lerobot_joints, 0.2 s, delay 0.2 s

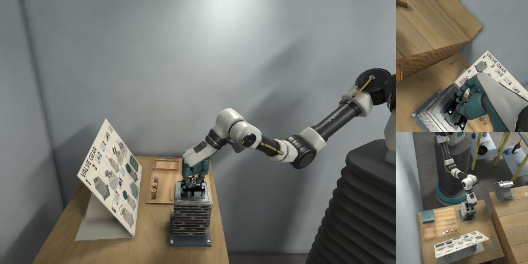R joints 37 14 83 5 -83 11, 605 -360 217, 0 -1 -100, 96 -26 1, 7, tips 10 31 125, 21 62 126, 7 45 70, -10 41 62, -22 41 55. Torso joints 401. Base. Camera 975 153 698, -53 -73 -43, -83 55 8
{"j1.pos": 36.8, "j2.pos": 14.3, "j3.pos": 82.7, "j4.pos": 4.6, "j5.pos": -82.5, "j6.pos": 11.3, "grip.pos": 7, "thumb_x.pos": 9.6, "thumb_y.pos": 31.2, "thumb_z.pos": 124.6, "index_x.pos": 21.4, "index_y.pos": 61.6, "index_z.pos": 125.6, "middle_x.pos": 6.5, "middle_y.pos": 44.9, "middle_z.pos": 69.9, "ring_x.pos": -10.2, "ring_y.pos": 40.9, "ring_z.pos": 61.8, "little_x.pos": -21.5, "little_y.pos": 41.1, "little_z.pos": 55.4, "t1.pos": 400.9, "forward.pos": 0.0, "left.pos": 0.0, "turn_left.pos": 0.0}

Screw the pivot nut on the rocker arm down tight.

{"j1.pos": 36.8, "j2.pos": 14.3, "j3.pos": 82.7, "j4.pos": 4.6, "j5.pos": -82.5, "j6.pos": 11.3, "grip.pos": 0, "thumb_x.pos": 11.7, "thumb_y.pos": 46.1, "thumb_z.pos": 123.0, "index_x.pos": 22.1, "index_y.pos": 46.9, "index_z.pos": 122.6, "middle_x.pos": 6.5, "middle_y.pos": 44.8, "middle_z.pos": 69.9, "ring_x.pos": -10.3, "ring_y.pos": 40.9, "ring_z.pos": 61.2, "little_x.pos": -21.1, "little_y.pos": 41.1, "little_z.pos": 55.5, "t1.pos": 400.9, "forward.pos": 0.1, "left.pos": 0.0, "turn_left.pos": 0.0}
